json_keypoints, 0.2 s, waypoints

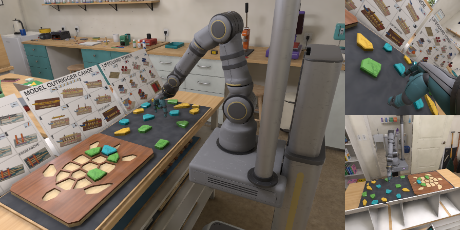R 445 -103 81, 0 2 -100, 92 -39 0, 39, tips 13 4 105, 13 74 106, 6 37 62. Base. Camera -116 824 589, 43 -79 -44, -89 -46 -4
{"arm": {"points": [445.1, -105.4, 201.1, 418.1, -92.0, 81.2, 472.7, -114.8, 81.0], "thumb": [13.1, 3.9, 104.5], "index": [12.9, 74.4, 105.5], "middle": [5.6, 36.9, 61.8]}, "base": [0.0, 0.0, 0.000]}

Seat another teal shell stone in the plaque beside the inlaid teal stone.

{"arm": {"points": [445.0, -191.2, 198.0, 423.4, -171.2, 77.9, 467.1, -211.5, 78.1], "thumb": [12.9, 3.4, 104.5], "index": [12.9, 74.6, 105.5], "middle": [5.7, 37.0, 61.6]}, "base": [0.0, 0.1, 0.000]}
